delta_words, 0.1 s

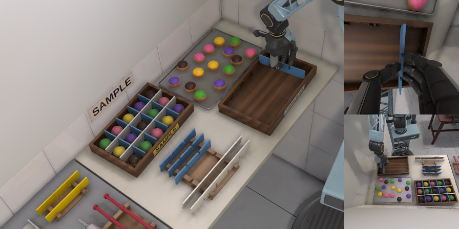R 246 1432 1395, 12 99 10, 59 -16 79, 0, tips 0 -12 175, 30 11 178, 0 11 178, -30 11 178. Base. Camera 1508, -10 77 63, 99 13 0

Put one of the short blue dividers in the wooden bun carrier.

R right 1 down 13 near 2 tipaway 1 tipleft 1t500513494i500494498m500494498r500494498
